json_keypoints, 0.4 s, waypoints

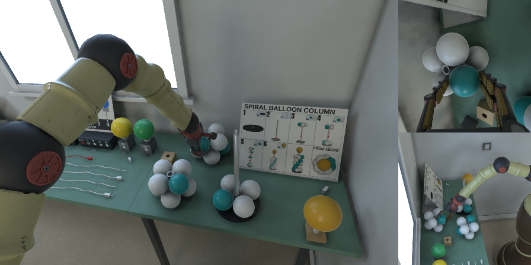R 806 262 114, 49 29 -83, -76 -34 -56, 78. Camera 192 -329 822, 57 56 -60, 63 -77 -10
{"arm": {"points": [747.8, 228.0, 212.8, 843.2, 278.8, 141.2, 768.8, 245.9, 86.1]}}

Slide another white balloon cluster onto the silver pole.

{"arm": {"points": [747.7, 227.1, 222.1, 839.9, 276.5, 148.0, 771.4, 246.1, 97.6]}}
